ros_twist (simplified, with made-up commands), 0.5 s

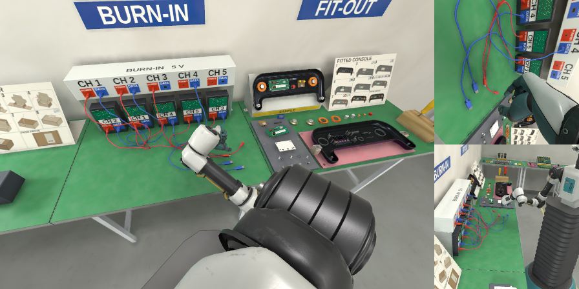R 321 -441 134, -41 -58 -70, 91 -34 -24, 12, tips 16 27 124, 15 67 125, 6 43 74, -10 40 66, -21 39 60. Base. Head -49 49. Camera 53 -63 688, 42 -49 -76, -75 -66 2

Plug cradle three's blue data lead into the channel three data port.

twist: {linear: {x: -0.074, y: 0.007, z: -0.140}, angular: {x: -0.26, y: -0.35, z: -0.44}}
gripper: {position: 0.012}
thumb: {thumb_x: 0.000, thumb_y: 0.000, thumb_z: 0.000}
index: {index_x: 0.000, index_y: 0.000, index_z: 0.000}
middle: {middle_x: 0.000, middle_y: 0.000, middle_z: 0.000}
ring: {ring_x: 0.000, ring_y: 0.000, ring_z: 0.000}
little: {little_x: 0.000, little_y: 0.000, little_z: 0.000}
cmd_vel: {linear: {x: 0.000, y: 0.000}, angular: {z: 0.000}}
head: {pan: 0.00, tilt: 0.00}
